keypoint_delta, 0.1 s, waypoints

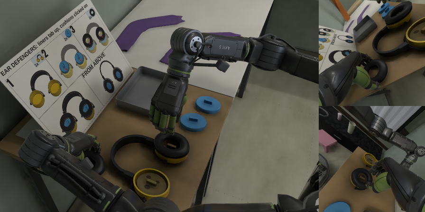R 42 643 549, 1 100 0, -42 1 -91, 30, tips 15 25 125, 21 69 126, 4 70 125, -13 68 122, -28 70 110. L -197 738 486, 0 100 1, -41 1 -91, 78, tips 15 -3 126, 21 -96 126, 4 -96 125, -13 -93 121, -28 -94 107. Camera 760, 0 72 69, 100 -1 0

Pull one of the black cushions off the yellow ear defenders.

R500500500529500560473500440t500465499i500535499m500535500r500534501l499530494 L499499500498499493504499507t500504500i500497500m500495500r500495500l500496498
